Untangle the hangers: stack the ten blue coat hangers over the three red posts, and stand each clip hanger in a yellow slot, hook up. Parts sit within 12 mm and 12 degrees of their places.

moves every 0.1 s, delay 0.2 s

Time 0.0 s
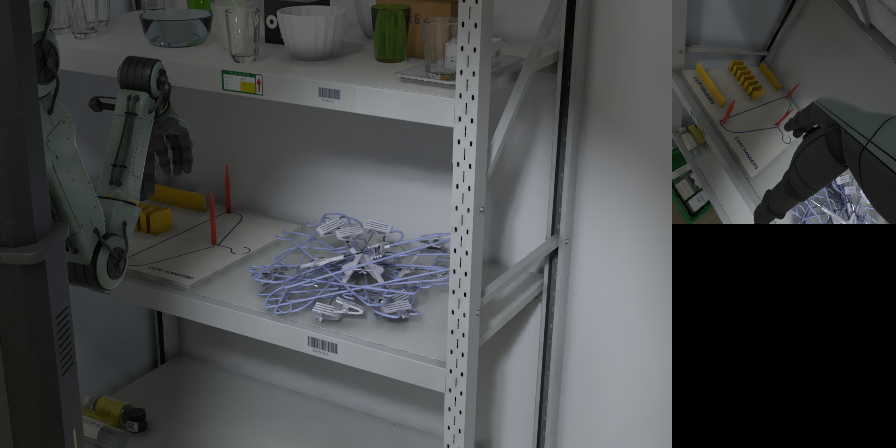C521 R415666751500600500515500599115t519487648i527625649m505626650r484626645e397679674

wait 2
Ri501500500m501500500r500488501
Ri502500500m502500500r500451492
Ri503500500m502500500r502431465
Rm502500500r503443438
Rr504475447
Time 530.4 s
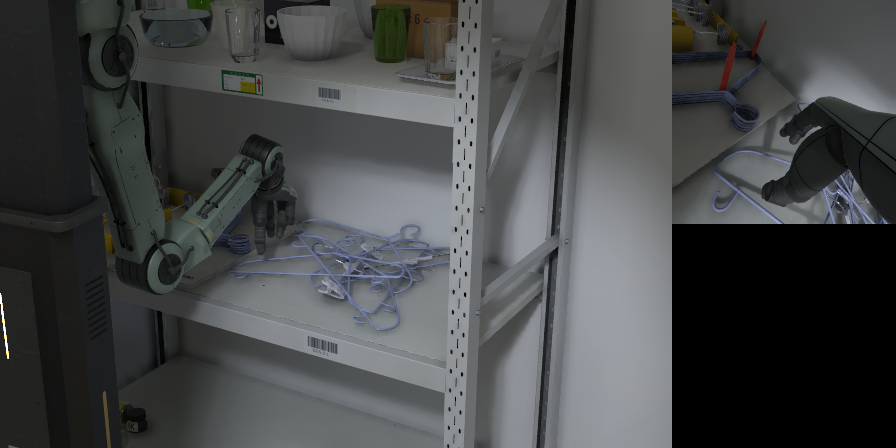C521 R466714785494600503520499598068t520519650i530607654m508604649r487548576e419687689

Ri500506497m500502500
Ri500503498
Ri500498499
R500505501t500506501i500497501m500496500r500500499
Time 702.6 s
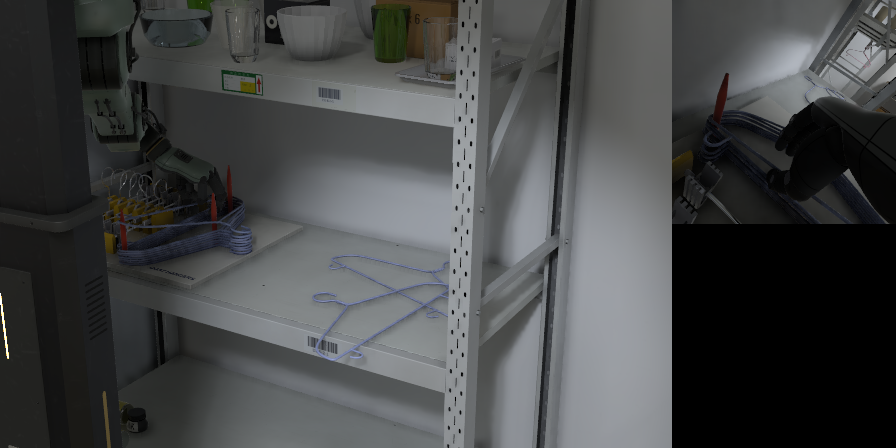C521 R424714843515598510594489469030t522530647i530578648m508580647r486552567e394637761

hold
hold
Rt498508499i500506502m500506502r500499503
Rt497485503i501523504m500522504r500497507
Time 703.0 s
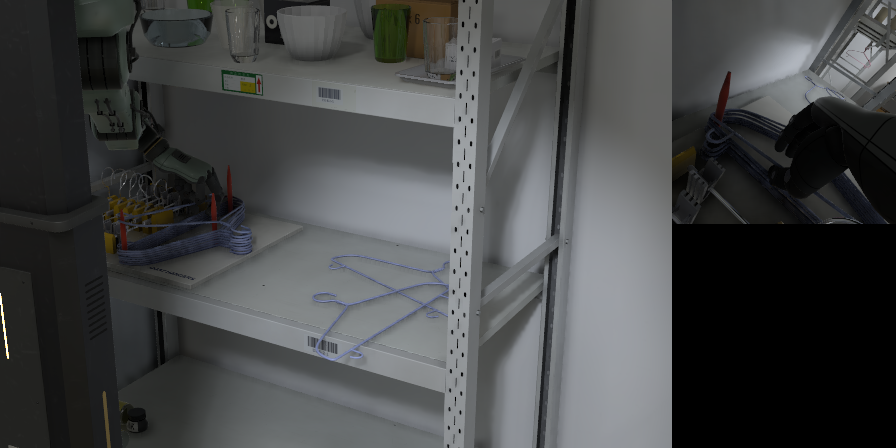C521 R422714843515598510594489469019t522536647i530573647m508576646r486552567e394636761

Rt498472502i501531503m500530504r500498507
Rt498470500i500528500m500526501r500497508
Rt499478499i500515499r500499506
R499500501t499491499
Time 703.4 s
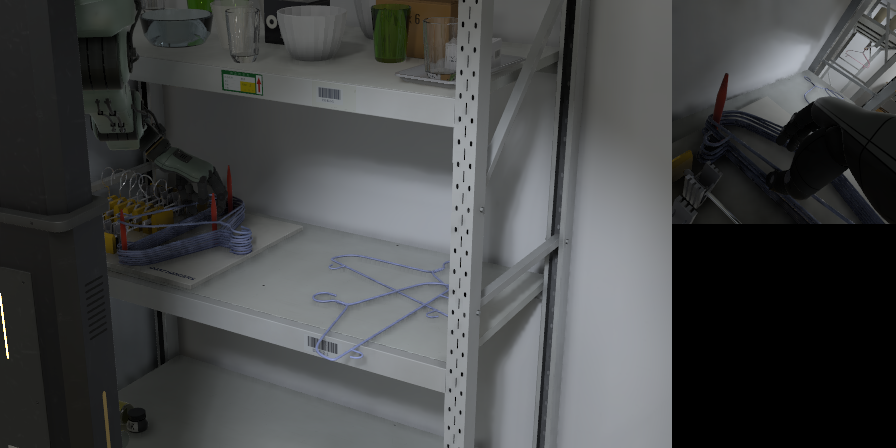C521 R424714842515598510594489469067t520515650i531600651m508602651r486549574e395637761

Rr500500502
Rr500500501
hold
hold
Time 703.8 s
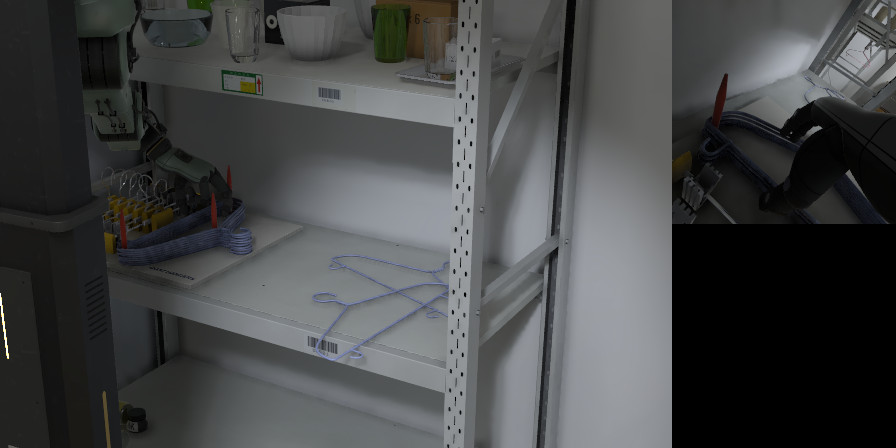C521 R424714843515598510594489469090t519501649i531610650m508611650r486548580e395637761

R501500500
hold
hold
hold
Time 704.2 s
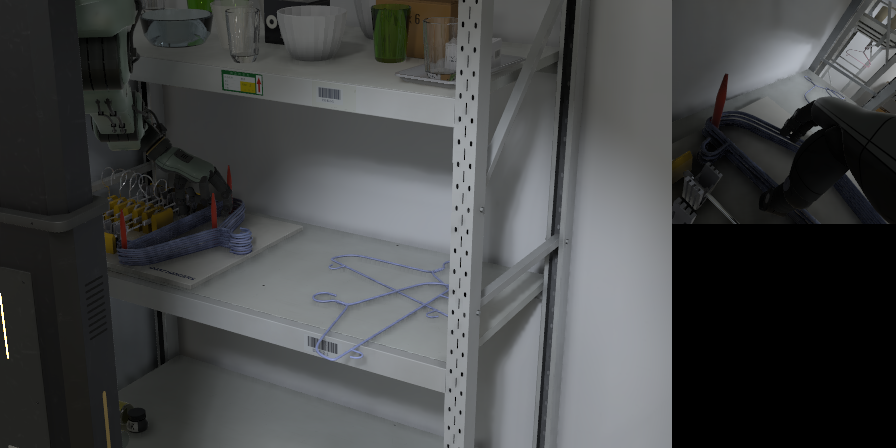C521 R424714843515598510594489469090t519501648i531610650m508611650r486548580e395637761

hold
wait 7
R502499499
R505499498
hold
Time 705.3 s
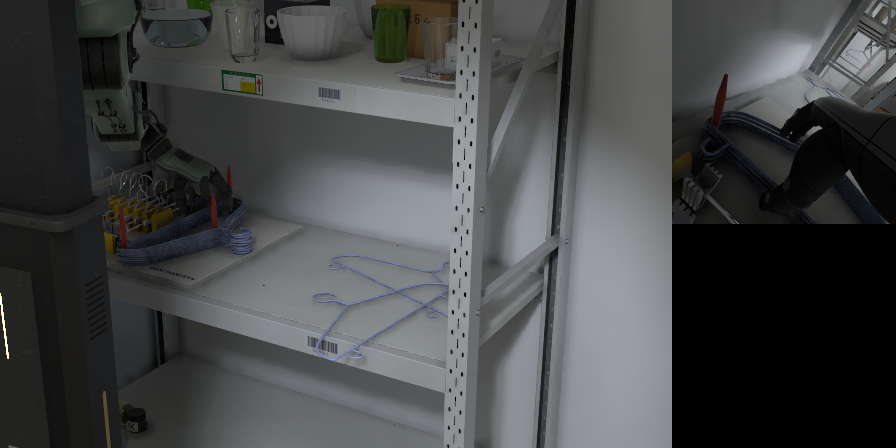C521 R424714843515598510594489469090t519501648i531610650m508611650r486548580e395638760

hold
R500499501
hold
hold
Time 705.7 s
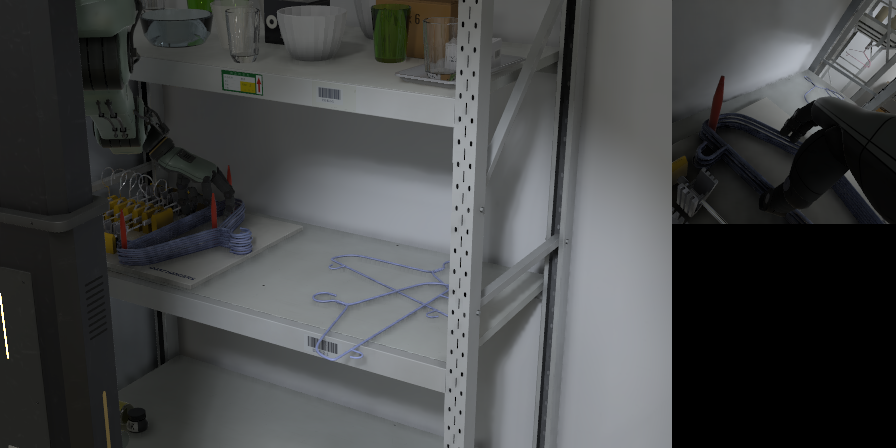C521 R425714842515598510594489469090t519501648i531610650m508611650r486548580e396639760

hold
R500498500
R500494500
R500485500
R501477499
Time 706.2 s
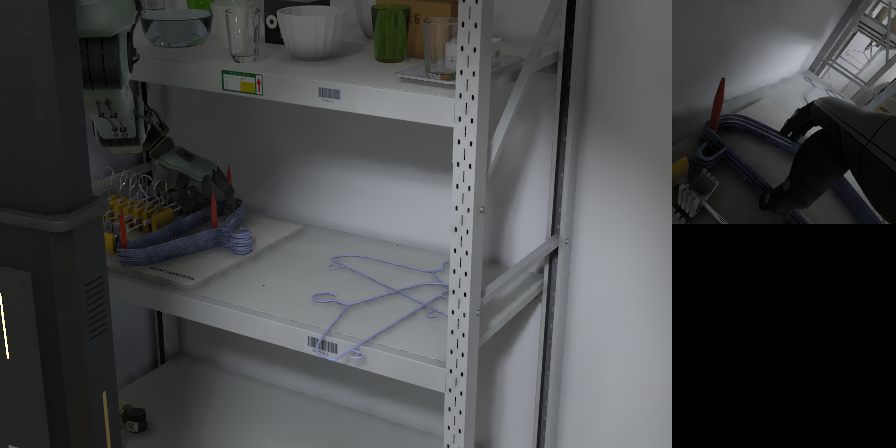C521 R425713843515598510594489469090t519501648i531610650m508611650r486548580e396640759

R501473499
R500473499
R500482499
R500491500
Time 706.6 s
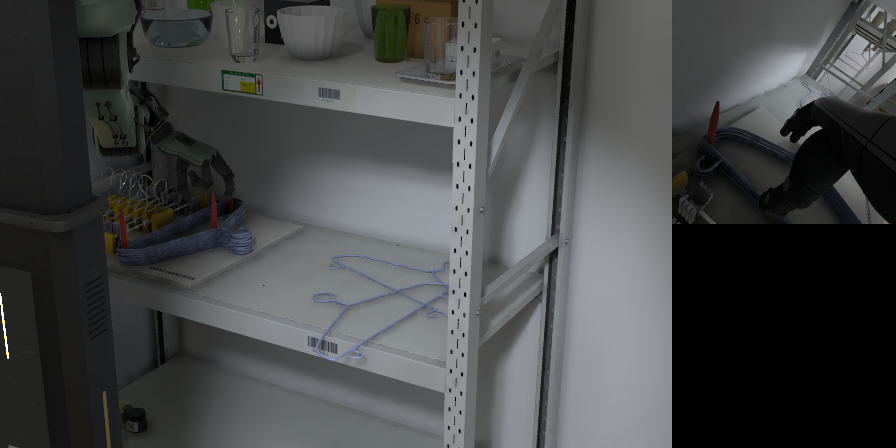C521 R426701842515598510594489469090t519501648i531610650m508611650r486548580e396644757

R500497500500501500500
hold
R500500500
hold
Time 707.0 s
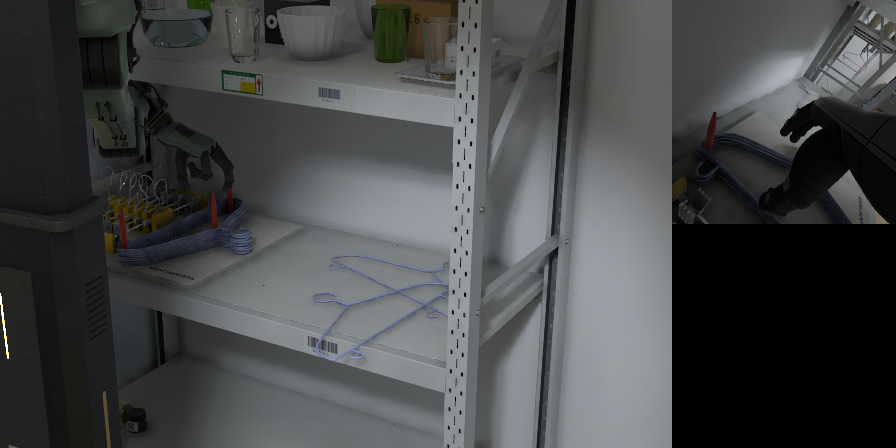C521 R426699842515598510594489468090t519501648i531610650m508611650r486548580e396644757

hold
Rt500499500i498503500m499493499
Rt500495500i495508500m498469489
Rt501490500i493512499m498452468
Rt501489499i493508499m500455453
Rt500492499i494506499m504476456
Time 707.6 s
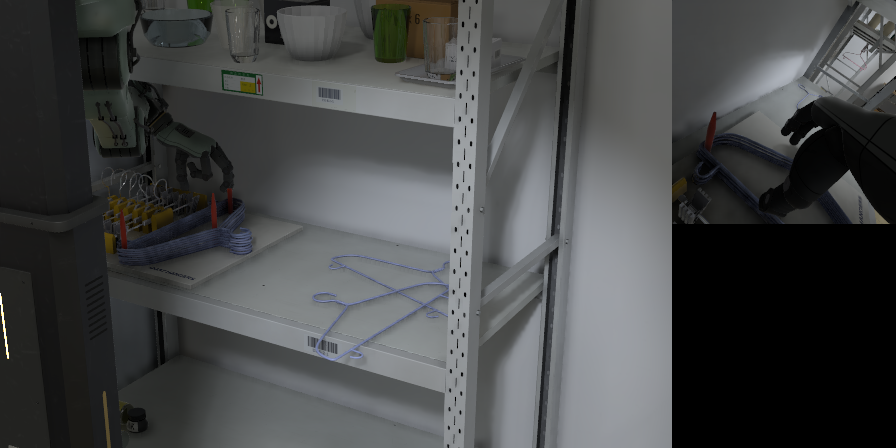C521 R426699842515598510594489468085t519497648i527617650m506587642r486548580e396644757

Rm502492479
Rm500497492
Rm500500495
R501500500t500501501i499498501
